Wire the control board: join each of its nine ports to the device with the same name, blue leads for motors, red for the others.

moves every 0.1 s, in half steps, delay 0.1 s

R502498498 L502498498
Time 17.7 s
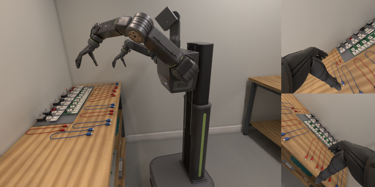C521 R451567604500600500402500482081t513490603i518589604m503590605r489590602l476588586e535556636 L422540489500600500598500517081t513510603i518411604m503410605r489410602l476412586e500496440

Lm500501500
Li498500500m500516499r500509501l500502501
Li497500500m500537488r500536496l502520506
Li496500500m501546468r502553473l505545497
Li497500500m502534464r502542457l506551473
Lm501514474r502518463l503530461
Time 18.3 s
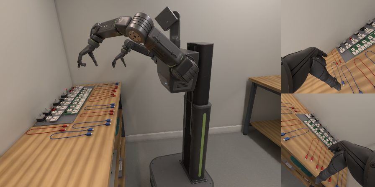C521 R451567604500600500402500482081t513490603i518589604m503590605r489590602l476588586e535556636 L421540490500600500598500517062t513510603i514411604m504460576r491464576l481459582e500496440

Ll502509469
Lm500501494l500500489
Lr500500496l500500496
Rm500499500 Lr500500498l500500498
Ri498500500m500484499r500491501l500498501 Lr500500498
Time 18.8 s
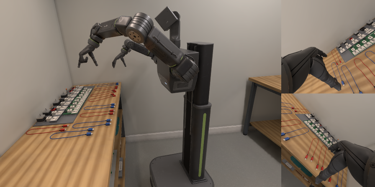C521 R451567604500600500402500482081t513490603i518589604m503590605r489590602l476588586e535556636 L421540490500600500598500517061t513511603i513411604m505464563r491466557l482468551e500496440

Ri496500500m500463488r500464495l502480506
Ri496500500m501454468r502447472l505455497
Rm502466464r502458456l506449473
Rm501486474r502482464l503470461
Rl502491469
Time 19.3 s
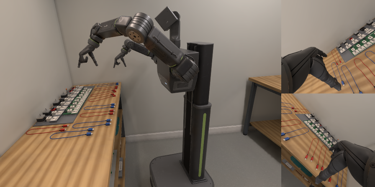C521 R451567604500600500402500482061t513490603i513588604m505537569r491533563l482532564e535556636 L421540490500600500598500517061t513511603i513411604m505464563r491467556l482468550e500496440

Rm500499494l500500489
Rr500501496l501500496
R507502483498492498500 L510510500504506499500t500494501i500505501
R515506458495480495500r500500498 L524524504509518495500t500489501i500511501
R524510429491468490500l500500499 L535542508516530490500t500488501i500513501
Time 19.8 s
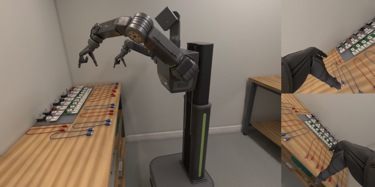C521 R452568602501600499402501479060t513489603i513588604m505536563r492534556l482533550e535556636 L423542490501600501599499514051t513505604i513417605m505464563r491467556l482468550e500497438

R530514408488460488500e474504498 L545552512520538489500t500488500i500513500
R531516398486454486500 L549558512523542486500t500488500i500513500
R532516394484452485500 L552562515525544486500t500488500i500512500
R532518394484450485500 L552562517525544486500t500488500i500510500
R534518392485450483500 L552562517525544486500i500505500e489556443
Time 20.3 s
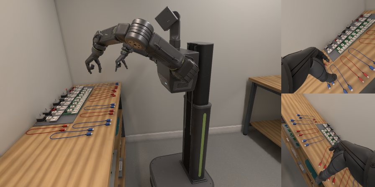C521 R457570585510599493411506454060t513489603i513588604m505536563r492533556l482532550e531556636 L431552493510599513599491489026t513488605i513436605m505464563r491467556l482468550e499502428

R534518392485450483500 L552564517525546486500t500502500e486562449
R534518392485450483500 L552564517525546484500t501489498i501515497m500500498r500500498l500499499
R532518392484450485500 L550564516525546484500t500498500i500502500m501500500r500500499l500499500
R533520390484450485500 L550564516525544486500t501488498i501509498m500500499l501500499
R533520390484450485500 L550564516523544486500t499503500i499494501m500500501r500500501l501500500
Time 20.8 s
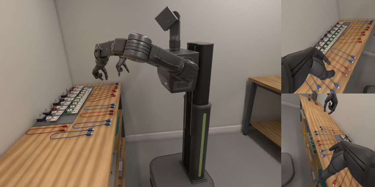C521 R463574564524596490433509426060t513489603i513588604m505536563r492533556l482532550e522550635 L441565497526594523589486457012t513479604i514445605m505464562r491467555l482467550e497515417

R535520390485450483500e421442473 L552564517523544486500
R535518390483450483500e413430463 L552564517523546486500t499505501
R534518392484452485500e412420455 L552564517525546486500
R532518396484454485500e408422444 L550566516525544486500
R531518400486456488500e406432434 L550566516525544484500
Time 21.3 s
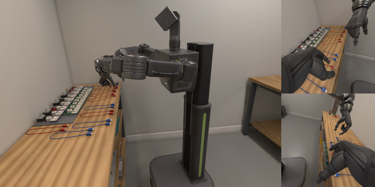C521 R471579540540591491466505406060t513489603i513588604m505536563r492533556l482532550e502536628 L452579501544586526568487428016t513481604i513441605m505464562r492467556l482467550e492535412

R527516411486462488500e414448433 L550566518525544484500
R523514425488468490500e425466439 L551564521525546486500
R517510446491478492500e447482455 L549562520523544486500
L549558520522542488500
L544552517520536489500
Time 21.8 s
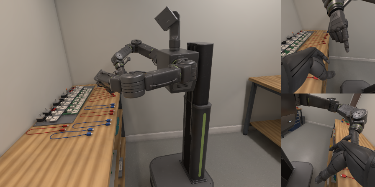C521 R475581527547588494486501401060t513489603i513588604m505536563r492533556l482532550e490529618 L461590505559577524544494411016t513481605i513441605m505464562r492467556l482467550e490549413

R505498495498498500500 L536544514516530490500
L525530508511520494500
R502498498 L515516505
hold
hold
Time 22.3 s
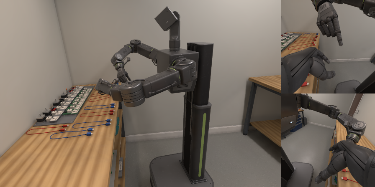C521 R475581526548588494488500401060t513489603i513588604m505536563r492533556l482532550e488529617 L467597507566572520529500404016t513481605i513441605m505464562r492467556l482467550e488560417

hold
hold
hold
hold
R504498499 L504498499
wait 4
B504500497
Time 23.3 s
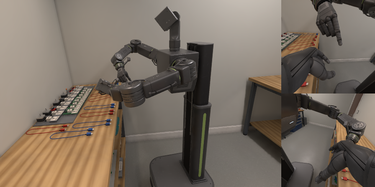C521 R475581526548588494487500401060t513489603i513588604m505536563r492533556l482532550e489529617 L467597507566572520529500404016t513481605i513441605m505464562r492467556l482467550e489560417

B512498489
B525496477
B536494466
B545492459
B550491455
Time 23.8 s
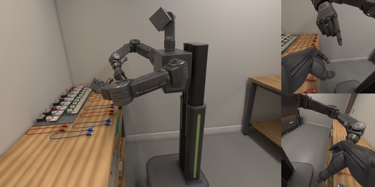C521 R463581534547588490479500402060t513489603i513588604m505536563r492533556l482532550e484529623 L454597515568572514520500402016t513481605i513441605m505464562r492467556l482467550e467560424

B551491454
B548492456
B541493462
B532494471
L505498497500500500500 B520496482
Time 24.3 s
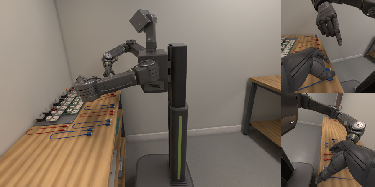C521 R445581548545588483466500406060t513489603i513588604m505536563r492533556l482532550e479529632 L433598531569572505507500400016t513481605i513441605m505464562r492467556l482467550e437560437

hold
hold
hold
L503498496
hold
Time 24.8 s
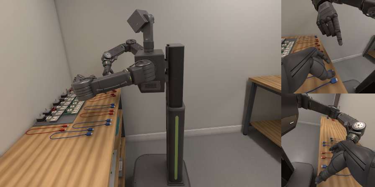C521 R444581550545588482464500407060t513489603i513588604m505536563r492533556l482532550e478528635 L431597533569572503505500400016t513481605i513441605m505464562r492467556l482467550e430560441

hold
hold
hold
hold
hold
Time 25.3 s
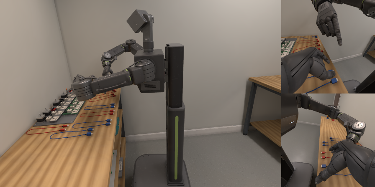C521 R443581550545588482464500407060t513489603i513588604m505536563r492533556l482532550e478529635 L431597533569572503505500400016t513481605i513441605m505464562r492467556l482467550e430560441

hold
L498532500
L496564499
L494592499
L494600499e507550517
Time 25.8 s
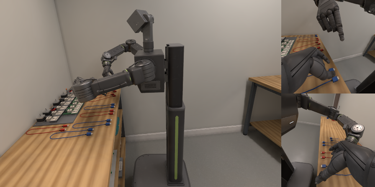C521 R443581550545588482464500407060t513489603i513588604m505536563r492533556l482532550e478529635 L430603533570572503505500400016t513481605i513441605m505464562r492467556l482467550e430562441

L494592499
L496576499
L498550500
hold
hold
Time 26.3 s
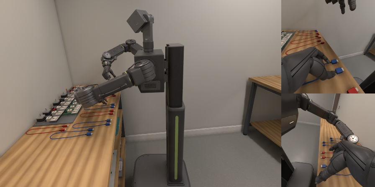C521 R443581550545588482464500407060t513489603i513588604m505536563r492533556l482532550e478528635 L429619533570572503505500400016t513481605i513441605m505464562r492467556l482467550e431571445

hold
hold
L521516497
L539534498
L549544498
L545540499
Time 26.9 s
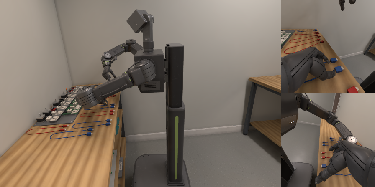C521 R443581550545588482464500407060t513489603i513588604m505536563r492533556l482532550e478529635 L432622533569572503505500400016t513481605i513441605m505464562r492467556l482467550e432574444

L531528499
L518516499
hold
hold
hold
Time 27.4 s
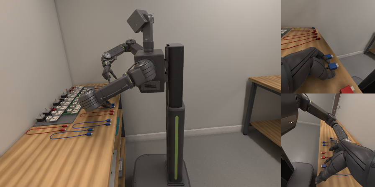C521 R443581550545588482464500407060t513489603i513588604m505536563r492533556l482532550e478528635 L436627533569572503505500400016t513481605i513441605m505464562r492467556l482467550e433577443

L506500499500502502500t500496500i500502500
L508500501t500494500i500504500
Li500504500
Lt500495500i500504500
Lt499496500i500504500
Lt499495500i500504500
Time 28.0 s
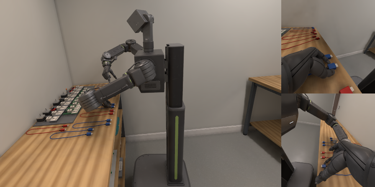C521 R443581550545588482464500407060t513489603i513588604m505536563r492533556l482532550e478528635 L437627534569572503504500400008t513475605i513445605m505464562r492467556l482467550e433576443

Lt499498500i500501500
L502496498t500494498i501505498m500500499r500500499
L502476498t500490497i501510497m500500497r500500497l500500498e494482497
L502454498t500493498i501507498
L502438498t500496499i500504499m500500497l500500498
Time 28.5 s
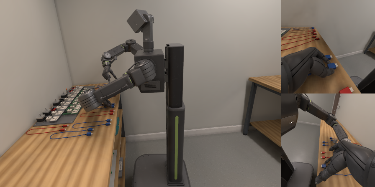C521 R443581550545588482464500407060t513489603i513588604m505536563r492533556l482532550e478528635 L437625534569572503504500400005t513473605i513447605m505464560r492467553l482467548e433574443

L502436498m500500497r500500498l500500498
L502452498
Lr500499499l500499499
hold
hold
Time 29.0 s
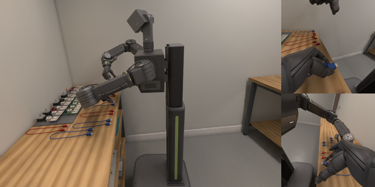C521 R443581550545588482464500407060t513489603i513588604m505536563r492533556l482532550e478528635 L437616534569572503504500400006t513474605i513447605m505464557r492466551l482466546e432570441

hold
L485488506500500512500
L469478513498500524500
L452468520498500538500
L443464525496500546500e480438525
L437462526498500550500e482434523
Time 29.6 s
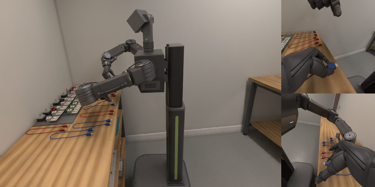C521 R443581550545588482464500407060t513489603i513588604m505536563r492533556l482532550e478528635 L432613536559581502504499400006t513474605i513447605m505464557r492466551l482466546e430564444

L437460526497500552500
L435460526497498552500
L437460526497498552500r500499499
L437460528497500552500
L437460528497500552500
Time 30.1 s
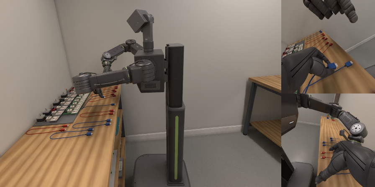C521 R443581550545588482464500407060t513489603i513588604m505536563r492533556l482532550e478528635 L419607541531595500504499400006t513474605i513447605m505464557r492466551l482466546e427554448

L437460528497500552500e494444534
L437462526499500553500t501495498i501505499e497446532
L437462526499500553500t501493498i501506499m500499499r500500499l500500499e498446534
L437464526499500553500i501507498m500499498r500500498
L437462526497498552500t500492498i501508498m500500498l500500498
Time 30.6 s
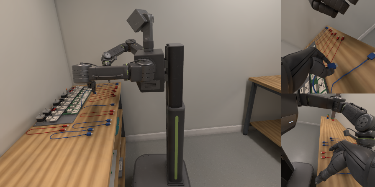C521 R443581550545588482464500407060t513489603i513588604m505536563r492533556l482532550e478528635 L404599547493600498505499400006t513473604i513447605m505463557r492465550l482466546e426541455

L437466526497498552500t500491497i501509497m500500498r500499498l500499498
L434470530497500552500i501509497m500500498
L428482531497500552500t501489497i502510497
L415500536497500552500m500499498r500499499e501500555
L402520540497500552500e499522565
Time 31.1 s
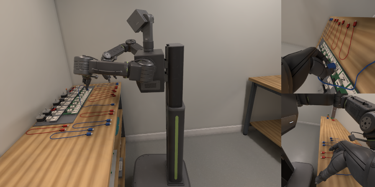C521 R443581550545588482464500407060t513489603i513588604m505536563r492533556l482532550e478528635 L390594553462592497506499400005t513473604i513447605m505463554r492464548l481465543e427536461

L393542543497500552500e500546573
L391558543498500548500
Re498502500 L411572536499500540500e503594565
L437576526499500528500e507606546
L465576512e508604528
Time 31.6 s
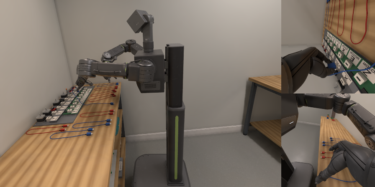C521 R443581550545588482464500407060t513489603i513588604m505536563r492533556l482532550e478529635 L369601561434575495506499400006t513473604i513447605m505462552r492463547l481465543e427544475

L486570502501498508500e510592512
L496552497e510568504
L501532496t501493498i501507498e508546499
Lt501496499i500505499m500501502r500501501
Lm500501503r500501502l501501501
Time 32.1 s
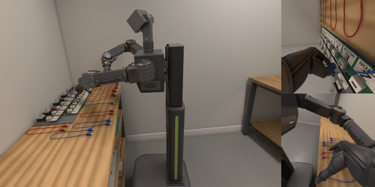C521 R443581550545588482464500407060t513489603i513588604m505536563r492533556l482532550e478528635 L364613563429570495507499400006t514473604i514447605m505462552r492463547l481465543e428560478

Lt500496499m500501503l501501502
Lm500500502r500501502
hold
hold
L504502499501502506500
L504506499504504511500
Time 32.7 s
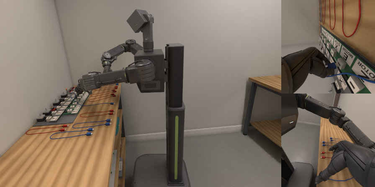C521 R443581550545588482464500407060t513489603i513588604m505536563r492533556l482532550e478528635 L364614563429570495507499400006t514473604i513446606m505463556r492465550l482466545e428561478

L504508499
L504508499503502507500
L503506496
L503506496500502502500
L503504496500512500500
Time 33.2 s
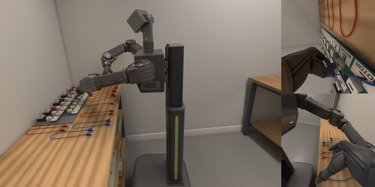C521 R443581550545588482464500407060t513489603i513588604m505536563r492533556l482532550e478528635 L364615563425566497505501400006t514473604i513446606m505463556r492465550l482466545e428565476

L503504496500518500500
L503502496500508500500
L502502498500490500500
L502502500502474500500t501495499m500500501
L502502502502470500500t501494499i501507498e513540520
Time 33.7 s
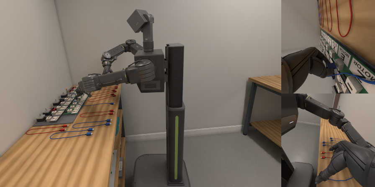C521 R443581550545588482464500407060t513489603i513588604m505536563r492533556l482532550e478528635 L364616563425566501500501400006t513473604i513446605m505463556r492465550l482466545e428564476

L502502500502484500500t501493498i501508497m500500499r499500499e513542508
L502502498500502500500t501492498i501509498r499499499l500500499
Lt502490497i501509497m500500498r500499498e505520493
L501500496t503489497i502510497m500499498l500499498
Lr500499498
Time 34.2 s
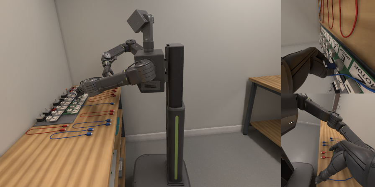C521 R443581550545588482464500407060t513489603i513588604m505536563r492533556l482532550e478529635 L364616563425566495508502400005t512473604i513447605m506463555r491465549l482466545e430570477

Lt502490497
Lm500500499
hold
Lt503482493i503518493m500501500r500500501
L500502498502498498500t504471487i505528486
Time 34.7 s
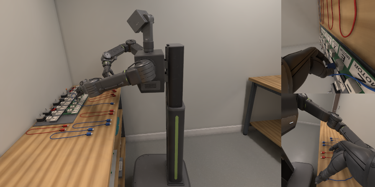C521 R443581550545588482464500407060t513489603i513588604m505536563r492533556l482532550e478529635 L364616563425566496507502400005t513473604i513447605m506462553r492464547l482465543e430571476

L500502498505496497500t505468483i506532482
L501504496507494497500m500499500r500500499
L503504496506492499500
L503506496508492501500t507469484
L501508496508492501500
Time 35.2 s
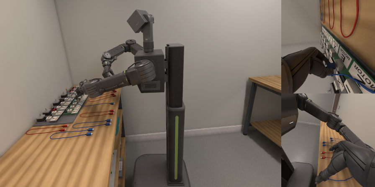C521 R443581550545588482464500407060t513489603i513588604m505536563r492533556l482532550e478529635 L364616563426567495510505401004t512471604i513447605m506462553r492464547l482465543e430572476

L501508496508492499500
hold
hold
hold
hold
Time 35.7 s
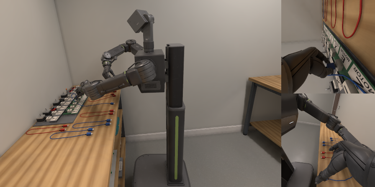C521 R443581550545588482464500407060t513489603i513588604m505536563r492533556l482532550e478529635 L364616563426567495514508401004t512471604i513447605m506462553r492464547l482465543e431574476

L500508498500498500500
L500508498500498502500
L500510498
hold
L501512496502496500500
L499512496
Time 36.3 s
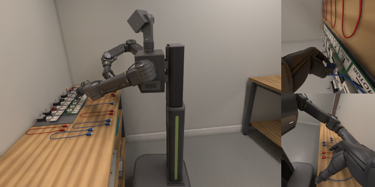C521 R443581550545588482464500407060t513489603i513588604m505536563r492533556l482532550e478529635 L364617563425566495515509401004t511471604i513447605m506462553r492464547l482465543e431575476

L499512496502496498500
L499514496502496498500t510469484m500500499
L499514496502496498500
L499516496502496498500
L499516496502496498500
